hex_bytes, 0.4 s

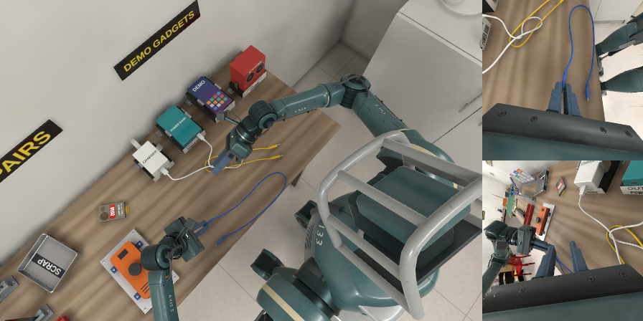R -98 904 308, -64 57 -51, -4 64 77, 27. L -142 987 146, 43 77 47, 58 17 -80, 6. Base. Camera 1053, -3 94 34, 100 3 0

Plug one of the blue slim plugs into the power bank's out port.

80580083D800800800C0A922538843962995D50FF6800800800
